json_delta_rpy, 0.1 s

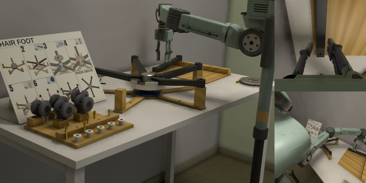R 844 -220 72, 0 0 -100, -100 -7 0, 45. Base. Camera -555 1611 513, 63 -73 -26, -75 -66 3

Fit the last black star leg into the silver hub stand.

{"arm": {"position": {"x": -0.4, "y": -0.3, "z": -5.5}, "rotation": {"roll": 0.0, "pitch": 0.0, "yaw": -0.3}}}
